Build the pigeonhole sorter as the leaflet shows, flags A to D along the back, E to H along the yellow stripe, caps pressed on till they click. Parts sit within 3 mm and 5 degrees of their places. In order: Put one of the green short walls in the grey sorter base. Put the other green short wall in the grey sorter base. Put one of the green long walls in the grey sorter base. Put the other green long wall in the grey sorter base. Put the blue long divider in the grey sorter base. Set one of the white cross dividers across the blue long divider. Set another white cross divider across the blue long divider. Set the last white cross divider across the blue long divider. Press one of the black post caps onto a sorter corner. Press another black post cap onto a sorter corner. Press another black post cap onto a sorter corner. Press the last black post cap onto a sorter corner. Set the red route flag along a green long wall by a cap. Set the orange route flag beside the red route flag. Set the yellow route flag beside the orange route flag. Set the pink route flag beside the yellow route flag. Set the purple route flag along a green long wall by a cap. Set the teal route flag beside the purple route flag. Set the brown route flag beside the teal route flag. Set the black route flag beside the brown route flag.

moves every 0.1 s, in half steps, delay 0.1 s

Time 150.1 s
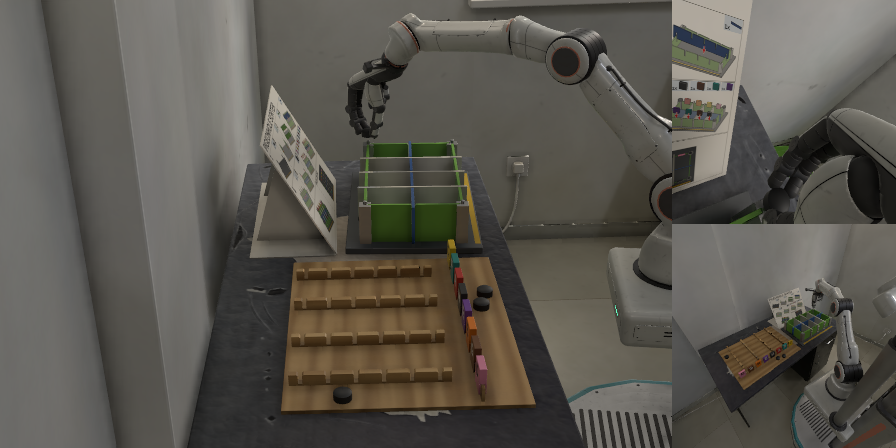C526 R515699800500600501438500579023t521544676i534587678m508589677r486560580l469559572e622631715

R500498494
hold
Ri498492498m500494498r499501499
hold
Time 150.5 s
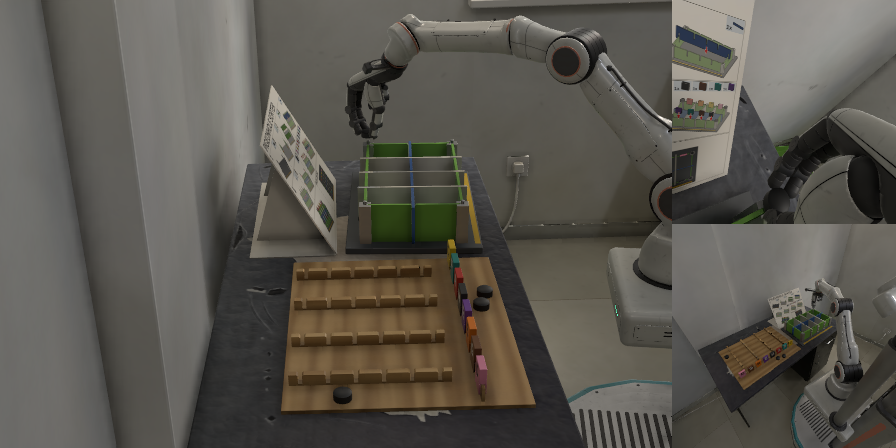C526 R514699800500600501438500579023t521544676i534587678m508589677r486560580l469559572e622631715

hold
R503504497
R504510499498500501500
R504514499
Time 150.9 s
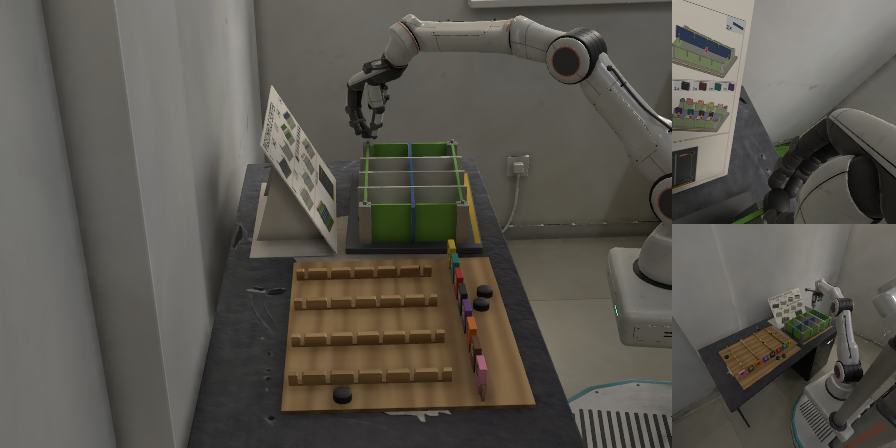C526 R515699800500600501438500579023t521544676i533587678m508589678r485561579l469560572e622631715

R503512497
R500510497
R502508499
hold
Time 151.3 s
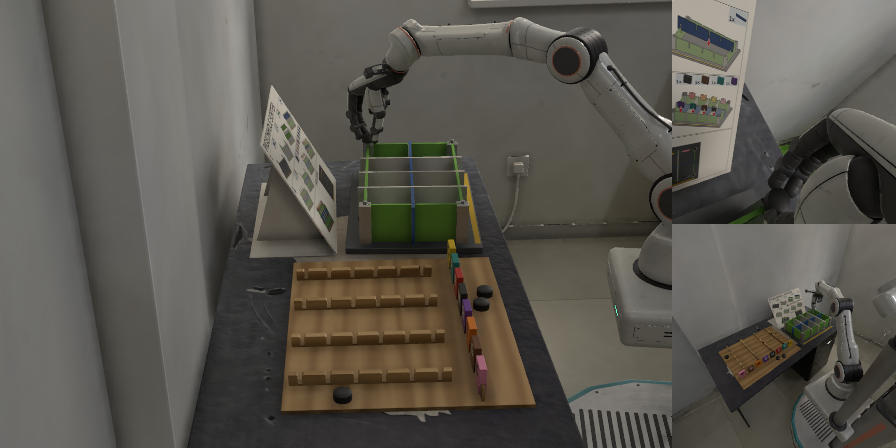C526 R515702800500600500438500579023t521544676i533587678m508589677r485561579l469560572e622631715

hold
R503500497
R503494497
R503494500
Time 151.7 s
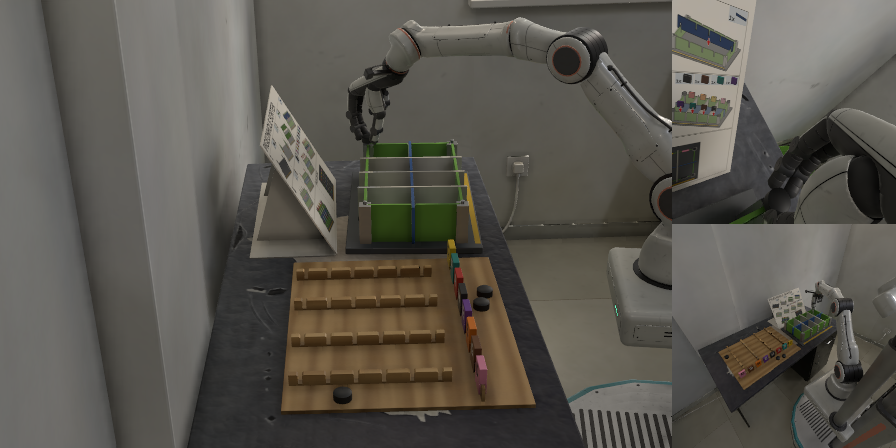C526 R515702800499600500438500579023t521544676i533587678m508589677r485561579l469560572e622631715

R503494500
R503500500
R502504499
R502508499
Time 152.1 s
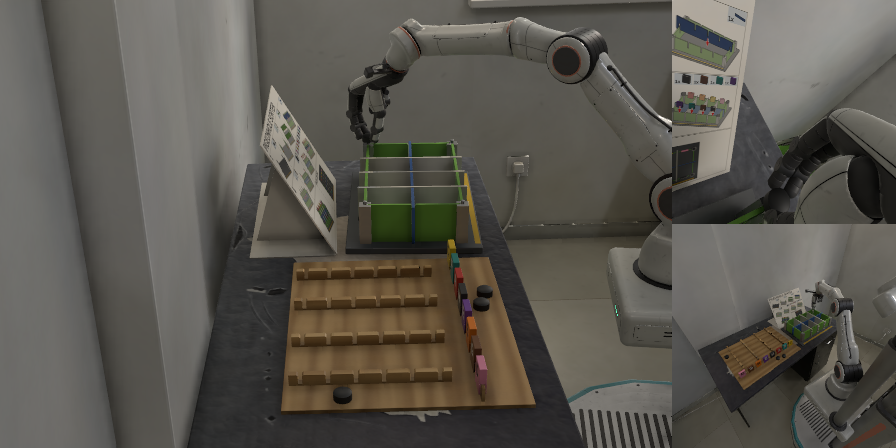C526 R515702800500600500438500579023t521544676i533587678m509589678r485561579l469560572e622631715

R503510497
hold
hold
hold
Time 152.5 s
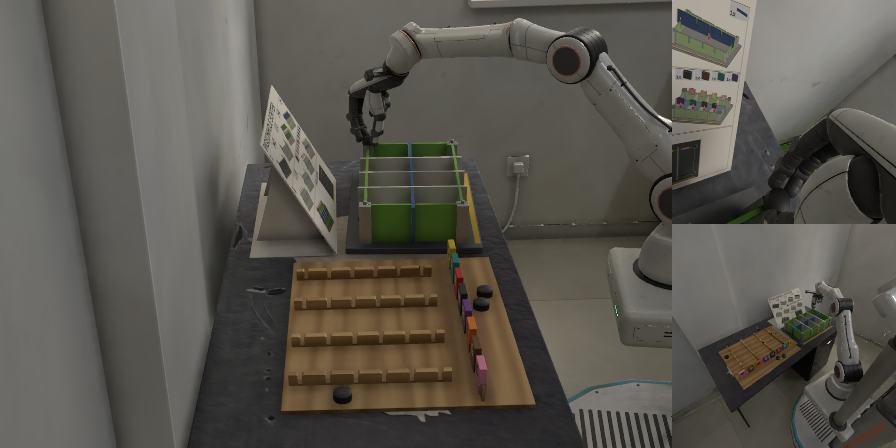C526 R515703800500600500438500579023t521544676i533587678m509589678r485561579l469560572e622631715

R502506499t502521494i498488496m500490496r500500501l501500501
R502510499t503526492i498486495m500488495
R502514499r500501500
R502516499t503526491
Rl500500499
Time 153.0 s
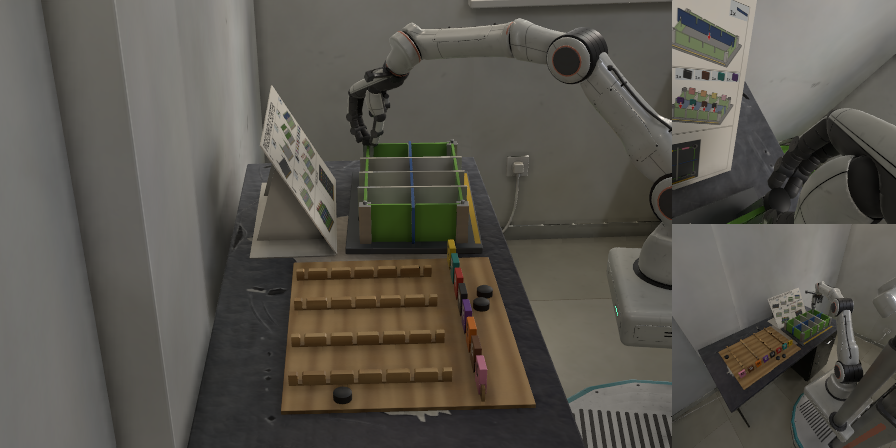C526 R515704800499600500438499579022t521544676i534586678m509588677r486561580l469560573e622631715

hold
hold
R503506497
R503500497
R503496497
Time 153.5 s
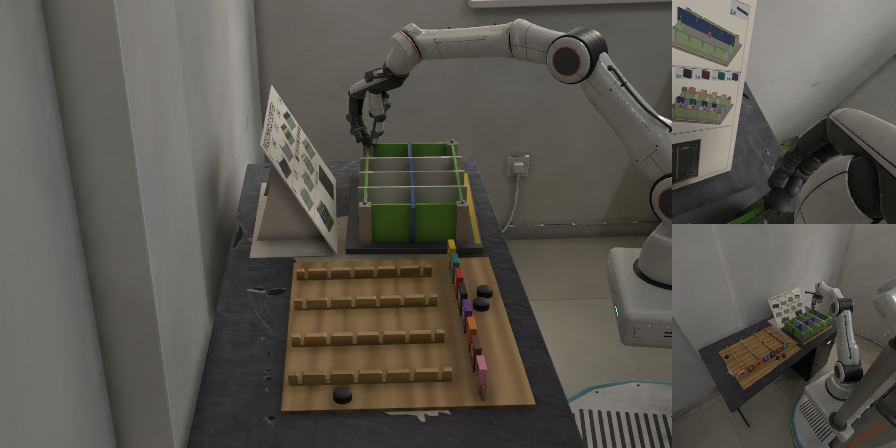C526 R515704800499600500438499579022t521544676i534587678m509589677r486561580l468560572e622631715

R503494497
hold
R502492499
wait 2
R503496497t502520495i498489497m500491497
R503500497t501507498i499496499m500497499
Rt500499500i500501500m500501500
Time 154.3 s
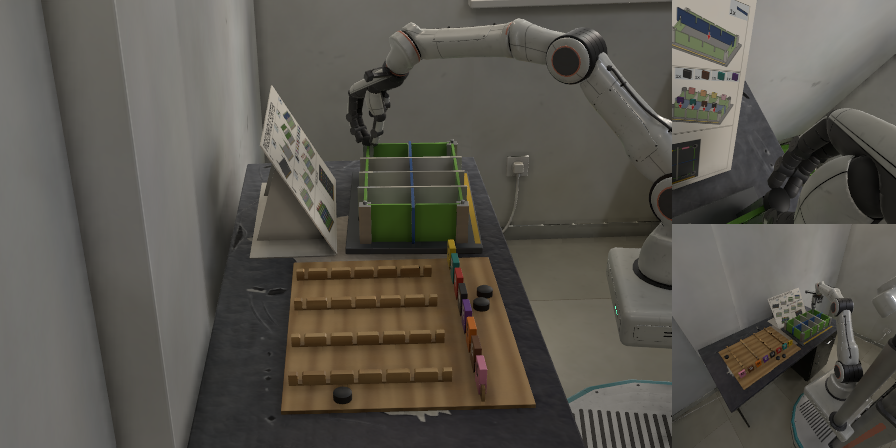C526 R515704800500600500438500579022t521544676i534587678m509589677r486561580l468560572e622631715

Rt500499500
Rt500498500i500501500m500501500
R502496499t500498500i500502500m500502500
R500476497t500495500i500506500m500505500r500499502l500499502
R499456490i499507500m500506500r500500505
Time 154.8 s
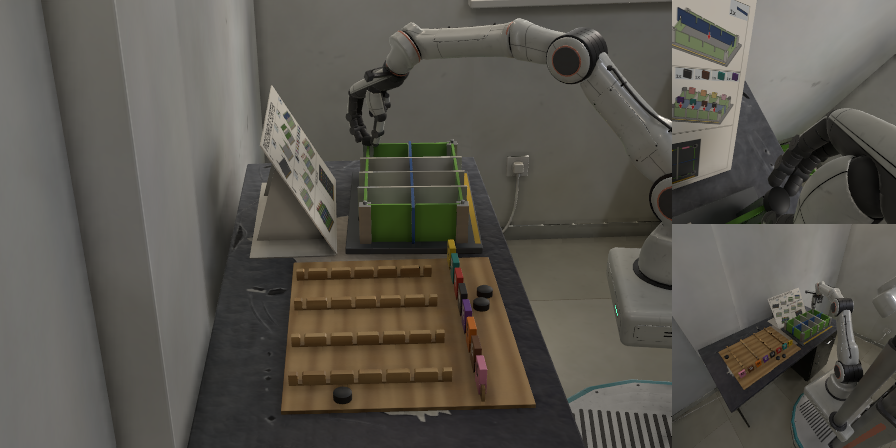C526 R515703800500600500438500579029t521541676i534590678m509592678r486561580l468560572e622631715

R498452459500496500500i499504500m500503500r500497508l501497507
R495466425500492500500r500499504l502496506
R494480402500488500500r500496506l501498507
R494490393500488500500r500497505l501500505
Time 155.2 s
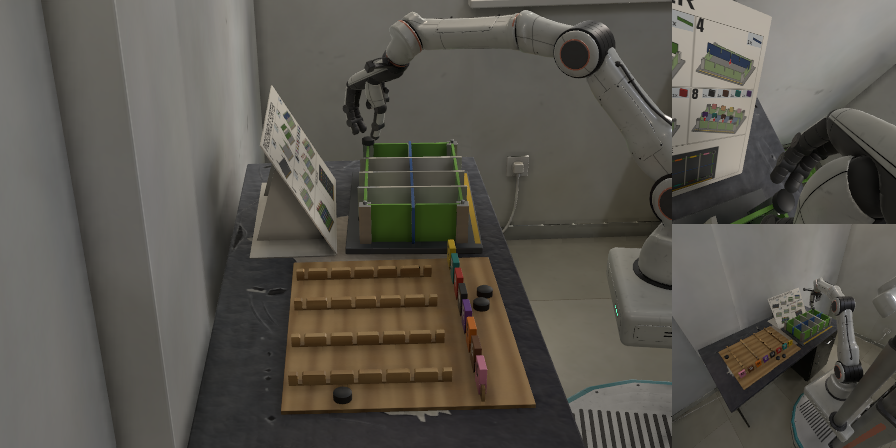C526 R514695789499600500435499576037t521538676i533596678m509596678r486559587l469555579e625626710

R494496391499488498500
R493498389499488498500r500500503l501500502
R494498391499488498500r500501502
R496498392499488498500
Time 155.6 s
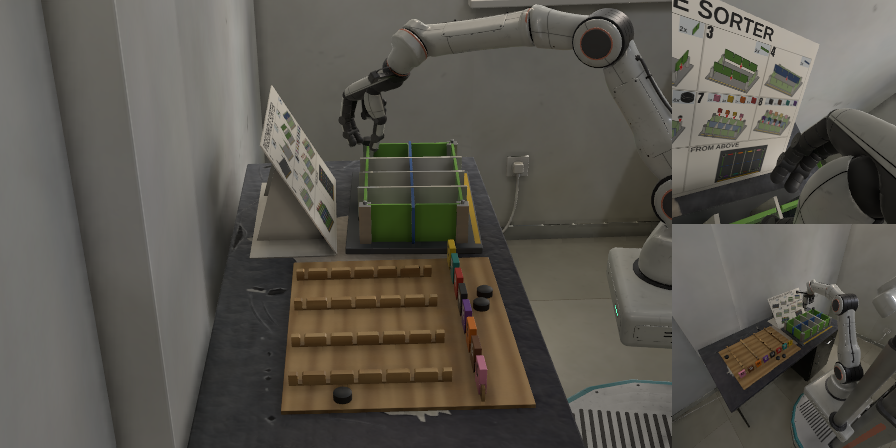C526 R512695763499600501428499569037t521537676i533596678m509596678r486556593l470555584e632616697

R494500393497486500500l500500501
R493500392497486500500
R494498391497488500500
R493496392499488498500
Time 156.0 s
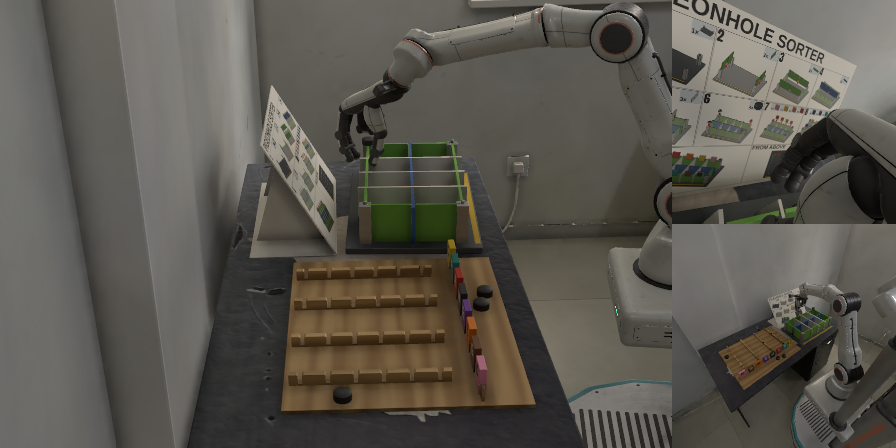C526 R511695739499600501421499562037t521537676i533596678m509596678r486557594l469555585e637612689

R493498392499488498500
R494500393497488500500
R495498395497486500500
R494498393497486500500
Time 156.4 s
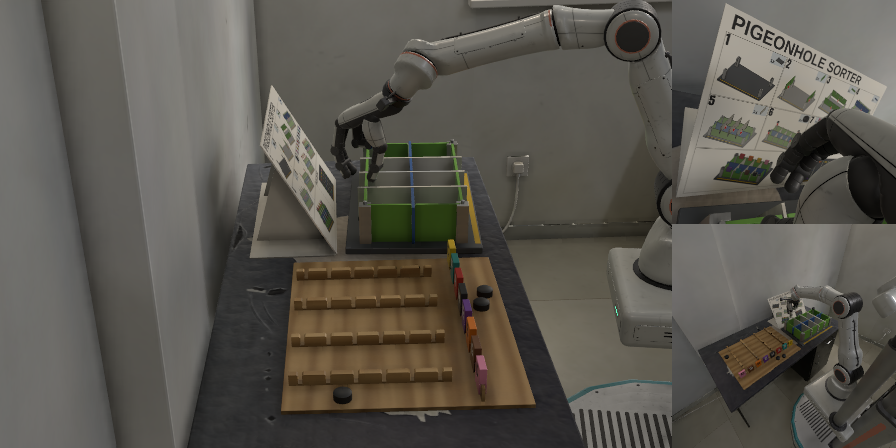C526 R510695719499600501417499555037t521537676i533596678m509596678r486557594l469555585e639611684

R494498391500488500500
R493498392500488500500
R494500393497488500500
R494500393497488500500
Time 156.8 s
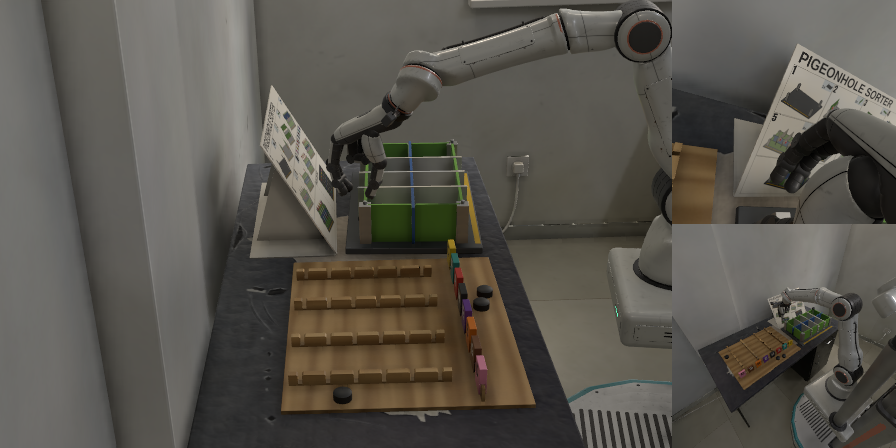C526 R508695692499600501411499546037t521537676i533596678m509596678r486557594l469555585e641609677

R496498392497486500500
R496496392497486500500
R493498392497488500500
R494498393497488500500
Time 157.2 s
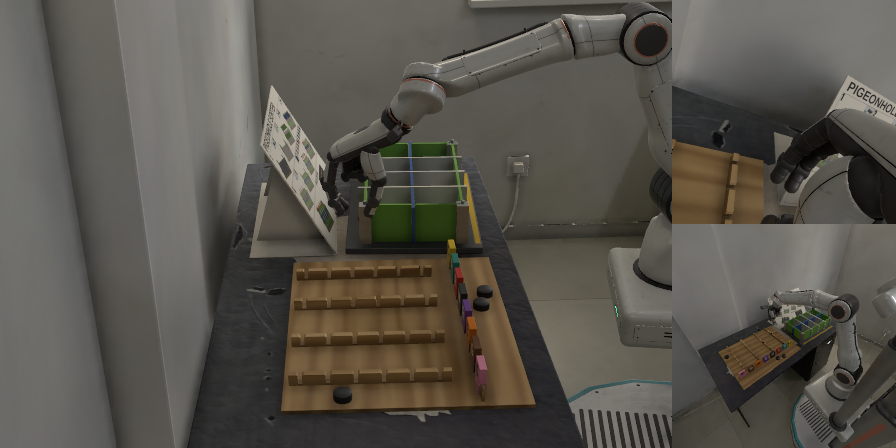C526 R507695672499600501408499539037t521537676i533596678m509596678r486557594l469555585e641610673

R494500393500488500500
R494496393498488501500
R496498392497486500500
R495498395497486500500
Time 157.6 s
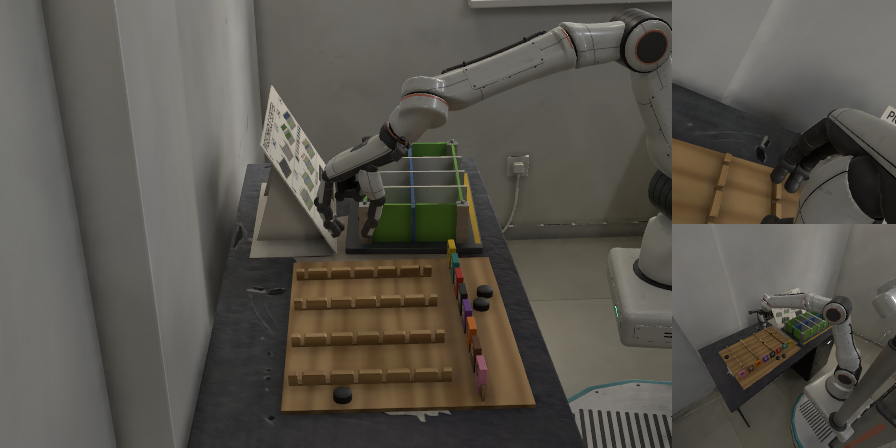C526 R505695645500600501404499529037t521537676i533596678m509596678r486557594l469555585e637612666

R494498393498488501500
R494498393498488501500
R495498395498488501500
R495498395497486500500
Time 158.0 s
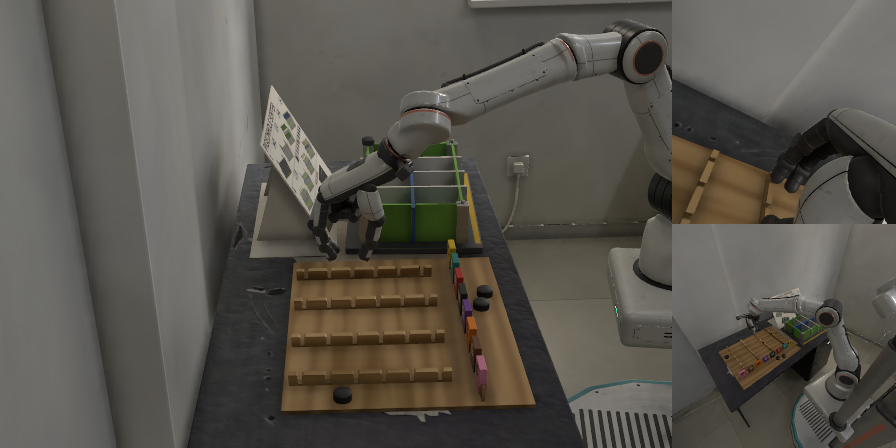C526 R504695625499600501402499521037t521537676i533596678m509596678r486557594l469555585e633614661

R495498395497486500500
R495498395498488501500
R494498393498488501500
R494498393498488501500
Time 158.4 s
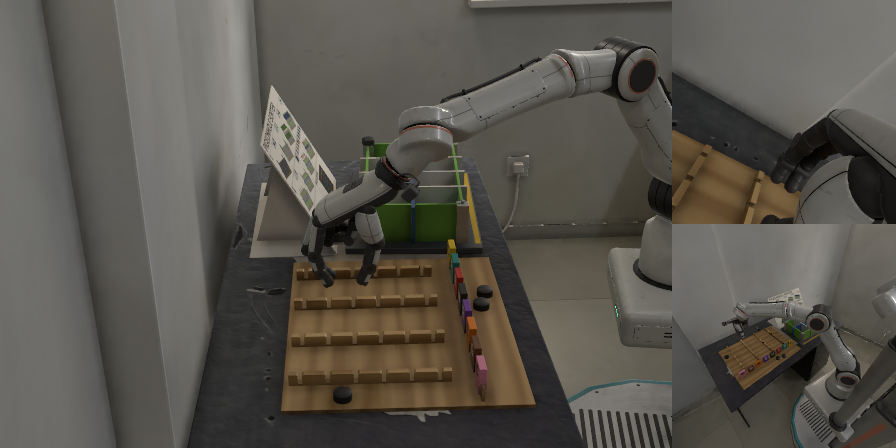C526 R502695601499600501401499512037t521537676i533596678m509596678r486557594l469555585e627620652

R494498396498488501500
R494504396498488501500
R495520403497488500500
R497540415497488500500
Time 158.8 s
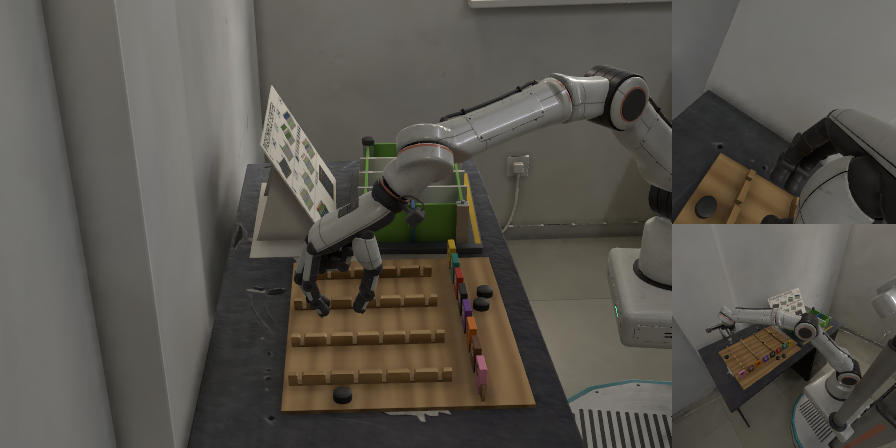C526 R501696578500600501400499503037t521537676i533596678m509596678r486557594l469555585e621629641

R497558442
R499564466497496503500
R501554486
R502538496
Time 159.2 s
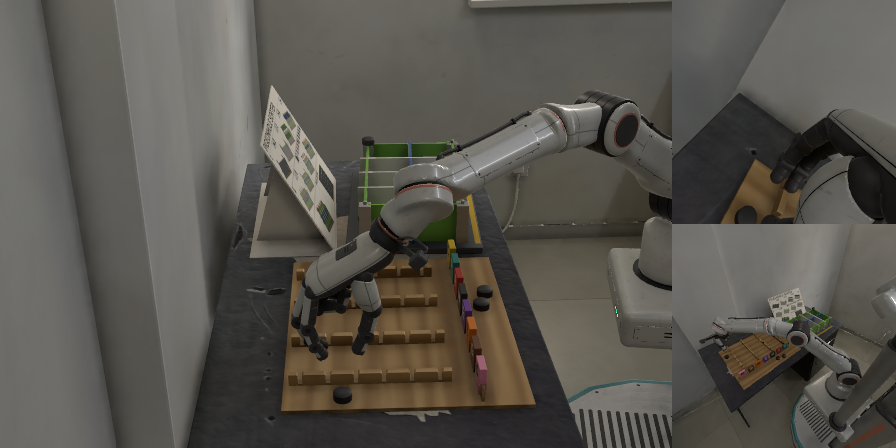C526 R500709566500600501400500498037t521537676i533596678m509596678r486557594l469555585e616638634

R501518502
hold
hold
hold
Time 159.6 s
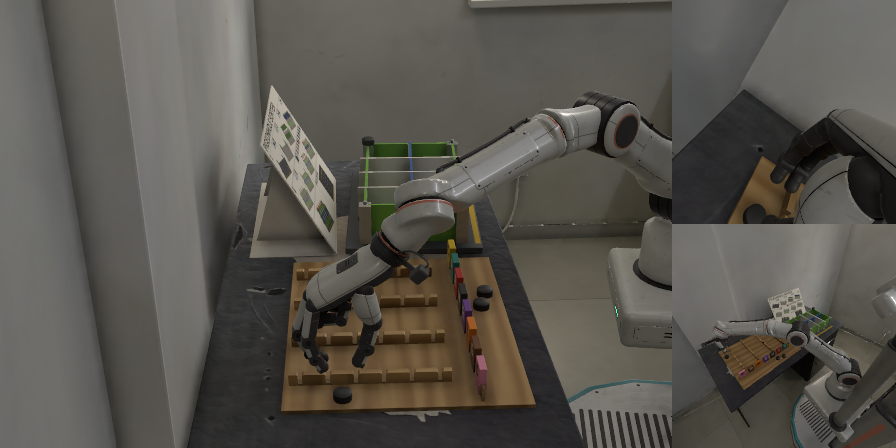C526 R500713566499600500400499498037t521537676i533596678m509596678r486557594l469555585e616639634

hold
R503496503
R502496506
hold
R503498503
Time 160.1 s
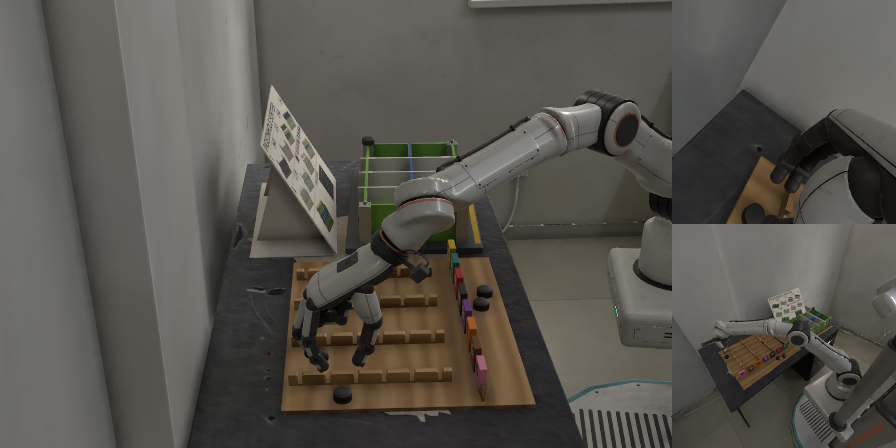C526 R500712566499600500400499498037t521537676i533596678m509596678r486557594l469555585e616638634

hold
hold
R503512500
R503528500
R504542502
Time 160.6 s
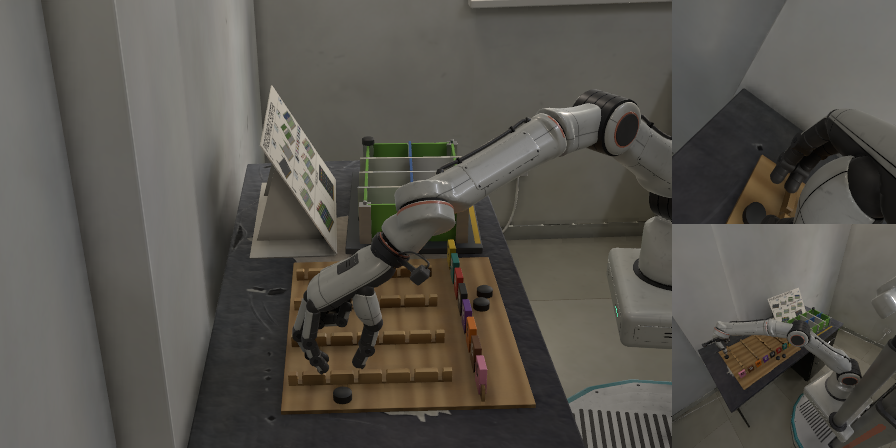C526 R500715566499600500400499498037t521537676i533596678m509596678r486557594l469555585e616638634

R504542502500500500500
R504540502
R503538500t500502500i500497500m500498500
R501530502t500504500i500494500m500495500
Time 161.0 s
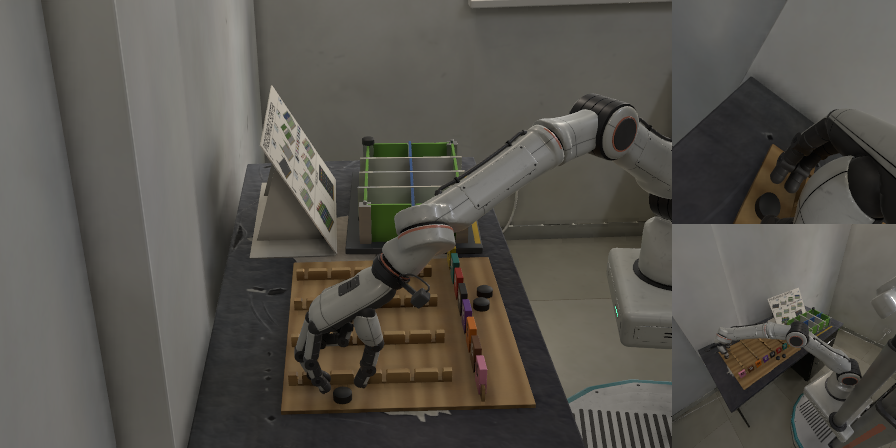C526 R501724566500600500400500498037t521537676i533596678m509596678r486557594l469555585e615640633

R501520502t500504500
R503508503t500504500i500494500m500495500
Rt500503500i500494500m500495500
R501498502t500499500i500499500m500495500
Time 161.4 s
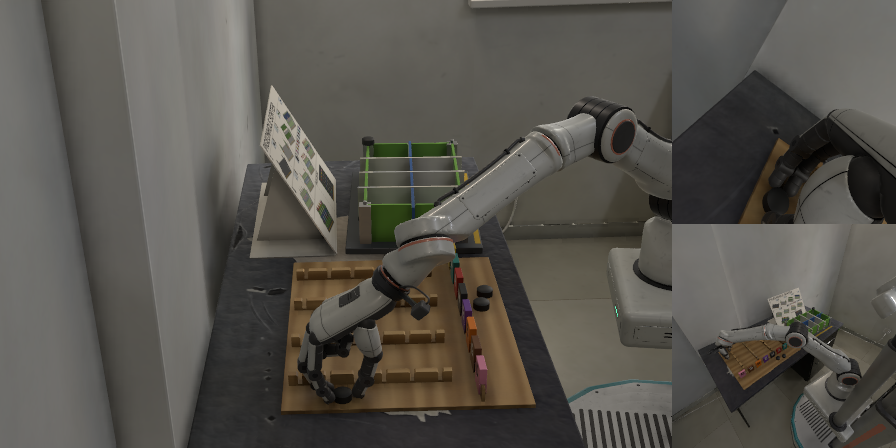C526 R501728566499600500400499498026t521541677i534588679m509590678r486557594l469555585e615641633

Rt500502499i500498499m500499499
Rt501509498i499496499m500498499r500501498l501500498
Rt501512497i499494498m500497498r500500496l501501496
Rr500500496
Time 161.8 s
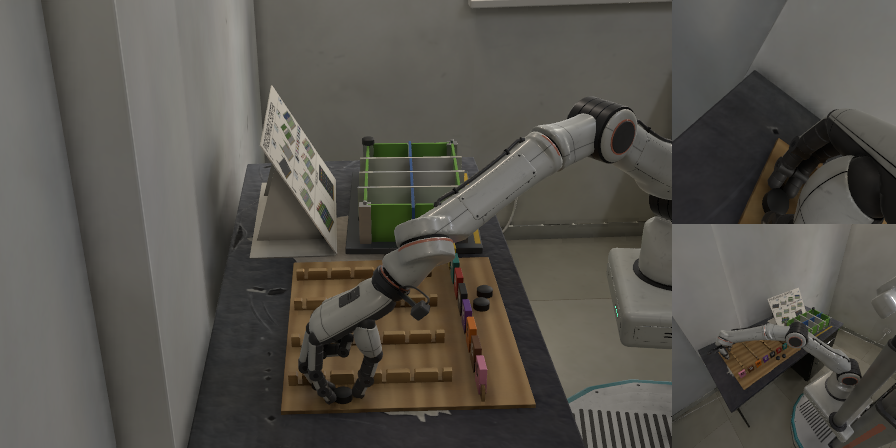C526 R501728566499600500400499498025t521542676i534587678m509589678r486557592l470556584e615641633

R501496502i499494498m500496498r500500496l501501496
R501484502t501510498r500500496l501501496
R501470502t501511498r500501496
R503452500r500501496l500501497
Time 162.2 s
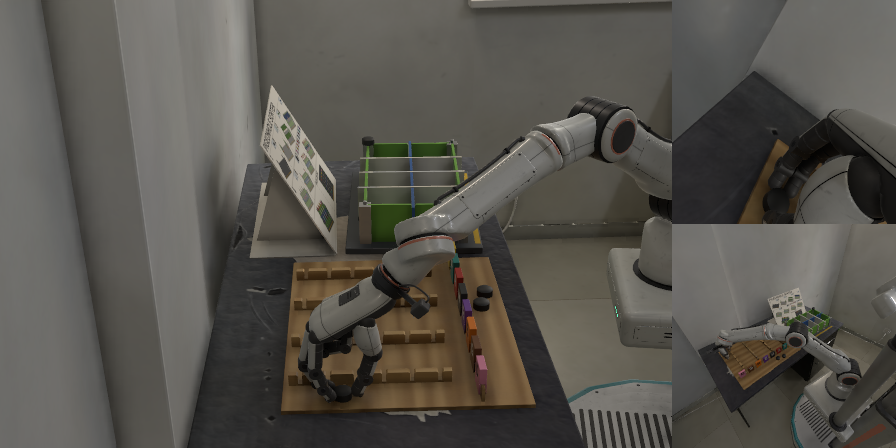C526 R500725566499600500400499498024t521543676i534587678m509588677r486557586l470557578e615640633

R504446502i499493498r500501496l500501497
R503452500m499495499r499501496l500501497
R501466502t501512497r499501497l500501497
R501484502r499502498
